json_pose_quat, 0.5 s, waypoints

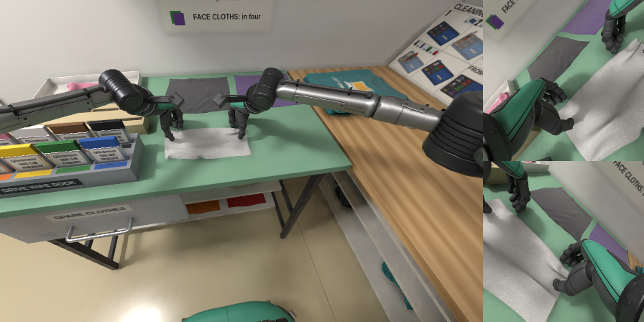R 637 -96 816, 0 6 -100, 98 20 1, 44, tips 15 18 124, 21 76 125, 4 76 125, -13 77 122, -28 79 110. L 654 96 817, 0 -5 -100, -95 31 -2, 43, tips 15 -18 124, 21 -76 125, 4 -76 125, -13 -77 122, -27 -79 109. Base. Head -10 38. Camera 173 -15 1219, 63 -14 -76, -17 -98 4
{"right": {"position": [0.637, -0.096, 0.816], "rotation": [0.019, -0.631, -0.775, -0.022], "gripper": 0.044, "thumb": [0.015, 0.018, 0.124], "index": [0.021, 0.076, 0.125], "middle": [0.004, 0.076, 0.125], "ring": [-0.013, 0.077, 0.122], "little": [-0.028, 0.079, 0.110]}, "left": {"position": [0.654, 0.096, 0.817], "rotation": [0.013, 0.588, -0.809, 0.021], "gripper": 0.043, "thumb": [0.015, -0.018, 0.124], "index": [0.021, -0.076, 0.125], "middle": [0.004, -0.076, 0.125], "ring": [-0.013, -0.077, 0.122], "little": [-0.027, -0.079, 0.109]}, "base": [0.000, 0.000, 0.000], "head": [-0.174, 0.665]}

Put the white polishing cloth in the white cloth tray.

{"right": {"position": [0.635, -0.096, 0.814], "gripper": 0.033, "thumb": [0.015, 0.024, 0.124], "index": [0.021, 0.072, 0.125], "middle": [0.004, 0.074, 0.125], "ring": [-0.013, 0.071, 0.122], "little": [-0.028, 0.073, 0.110]}, "left": {"position": [0.652, 0.098, 0.815], "gripper": 0.032, "thumb": [0.015, -0.025, 0.124], "index": [0.021, -0.072, 0.125], "middle": [0.004, -0.072, 0.125], "ring": [-0.013, -0.070, 0.122], "little": [-0.027, -0.073, 0.109]}, "head": [-0.176, 0.665]}
